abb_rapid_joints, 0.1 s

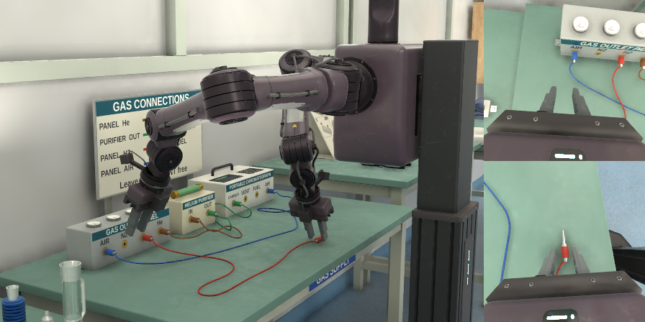R joints 96 -5 -134 114 -69 1 118, 271 -118 764, -2 -43 -90, -100 6 0, 31. L joints 96 77 -112 109 -51 -16 -64, 514 368 865, 43 -1 -90, -1 -100 0, 31. Torso joints 701. Base. Camera -528 1592 1307, 51 -84 -17, -85 -52 0
T_ROB_R: MoveAbsJ [96.3,-5.4,-134.0,113.9,-68.6,0.7,117.8], vmax, fine, tool0;
T_ROB_R: g_MoveTo 31.4;
T_ROB_L: MoveAbsJ [96.0,77.4,-112.1,108.9,-51.1,-16.1,-63.9], vmax, fine, tool0;
T_ROB_L: g_MoveTo 31.1;
Set_torso [701.2];
Set_base [0.0,0.0,0.0];

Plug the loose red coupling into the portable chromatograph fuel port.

T_ROB_R: MoveAbsJ [95.3,-5.5,-135.0,113.3,-68.0,-0.3,117.5], vmax, fine, tool0;
Set_base [0.0,-0.1,0.0];
